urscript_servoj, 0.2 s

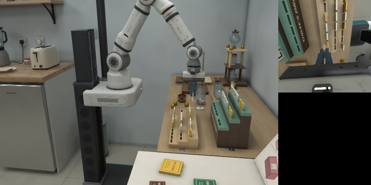R joints 14 25 120 0 35 -104, 493 -108 152, 0 0 -100, -100 0 0, 5. Torso joints 541. Base. Camera 445 -1396 577, -18 93 -31, 98 18 -3
servoj([0.2435, 0.4358, 2.0976, -0.0036, 0.6074, -1.8148])
rq_move(243)
set_torso([0.541])
set_base([0.000, 0.000, 0.0000])

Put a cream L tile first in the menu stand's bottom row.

servoj([0.2185, 0.5151, 1.9316, -0.0007, 0.6901, -1.7924])
rq_move(255)
